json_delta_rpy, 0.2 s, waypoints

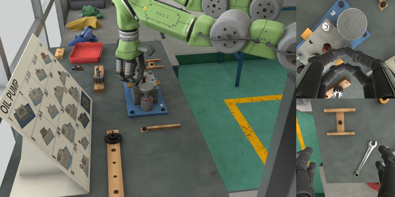R 444 -433 111, 0 0 -100, 100 1 0, 126, tips 18 -74 147, 18 74 146, -18 74 147, -18 -75 147. L 534 -76 95, -1 0 -100, 68 74 0, 0, tips 18 7 144, 18 -6 145, -18 -5 145, -18 5 145. Base. Camera 584 834 606, -10 -84 -54, -99 12 -2

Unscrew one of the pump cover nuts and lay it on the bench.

{"right": {"position": {"x": -0.1, "y": 0.2, "z": 0.1}, "thumb": {"thumb_x": 0.0, "thumb_y": -0.2, "thumb_z": -0.9}, "index": {"index_x": 0.0, "index_y": -0.4, "index_z": 0.2}, "middle": {"middle_x": 0.0, "middle_y": 0.9, "middle_z": 0.2}, "ring": {"ring_x": 0.0, "ring_y": 0.1, "ring_z": 0.1}}, "left": {"position": {"x": 0.4, "y": 0.6, "z": 2.2}, "rotation": {"roll": 0.1, "pitch": 0.0, "yaw": -0.1}, "thumb": {"thumb_x": 0.1, "thumb_y": -18.2, "thumb_z": -10.3}, "index": {"index_x": 0.0, "index_y": 28.6, "index_z": -18.1}, "middle": {"middle_x": 0.0, "middle_y": 28.5, "middle_z": -18.5}, "ring": {"ring_x": 0.0, "ring_y": -29.5, "ring_z": -19.5}}, "base": {"forward": 0.1, "left": 0.1, "turn_left": 0.0}}
